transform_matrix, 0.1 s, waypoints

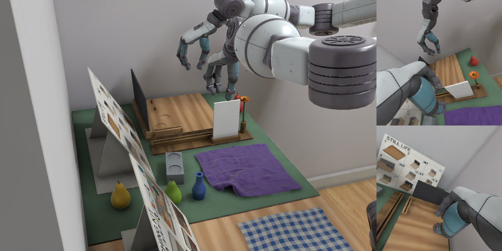R 816 -328 232, 1 1 -100, 99 11 2, 22, tips 22 37 154, 30 79 155, 6 79 155. L 704 -109 233, -2 3 -100, -64 77 3, 38, tips 22 -27 154, 30 -86 155, 6 -86 155. Base. Camera 705 1078 807, 8 -85 -51, -100 -10 1
right matrix: -0.111 0.994 0.014 0.816 0.994 0.111 0.008 -0.328 0.006 0.015 -1.000 0.232; gripper: 0.022; thumb: 0.022 0.037 0.154; index: 0.030 0.079 0.155; middle: 0.006 0.079 0.155
left matrix: -0.772 -0.635 -0.019 0.704 -0.635 0.772 0.029 -0.109 -0.004 0.034 -0.999 0.233; gripper: 0.038; thumb: 0.022 -0.027 0.154; index: 0.030 -0.086 0.155; middle: 0.006 -0.086 0.155
base: 0.000 0.000 0.000

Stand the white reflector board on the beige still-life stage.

right matrix: -0.049 0.999 0.002 0.767 0.999 0.049 0.001 -0.343 0.001 0.002 -1.000 0.232; index: 0.030 0.080 0.155
left matrix: -0.856 -0.517 -0.015 0.697 -0.518 0.855 0.031 -0.139 -0.003 0.034 -0.999 0.213; gripper: 0.033; thumb: 0.022 -0.033 0.152; index: 0.030 -0.078 0.153; middle: 0.006 -0.082 0.154
